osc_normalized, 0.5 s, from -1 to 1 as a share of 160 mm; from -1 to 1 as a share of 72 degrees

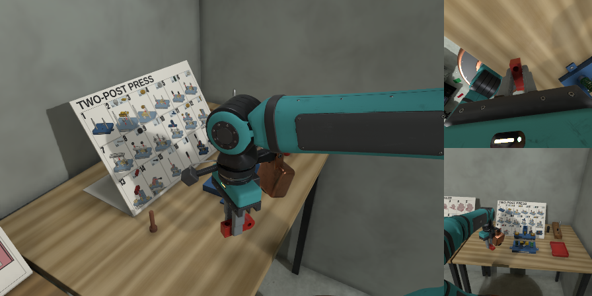R 330 -73 79, 0 0 -100, 65 -76 0, 19. Camera 245 383 530, 20 -84 -51, -97 -24 1

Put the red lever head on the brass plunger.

[0.005, -0.018, 0.059, 0.000, 0.002, 0.056, 1.00]
